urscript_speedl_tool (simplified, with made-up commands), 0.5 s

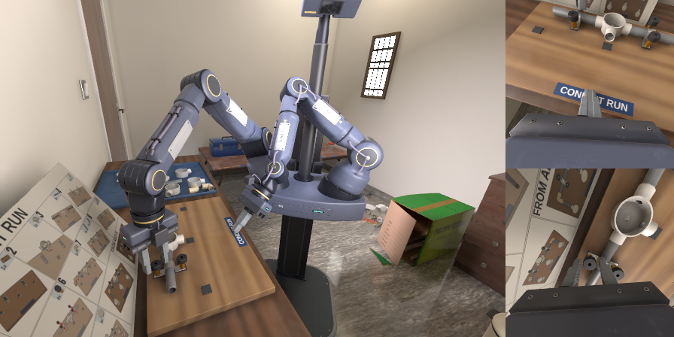R -217 418 427, 0 100 0, 60 0 80, 34. L -34 442 608, -56 73 -39, -58 -1 82, 0. Base. Camera 478, 1 36 93, 100 -4 0

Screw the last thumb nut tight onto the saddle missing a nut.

right: speedl(in_tool([0.001, 0.000, 0.000, -0.01, 0.00, -1.99]), a=5)
right: rq_move(202)
left: speedl(in_tool([0.000, 0.000, 0.000, 0.00, 0.00, 0.00]), a=5)
left: rq_move(254)
set_base([0.000, 0.000, 0.000])
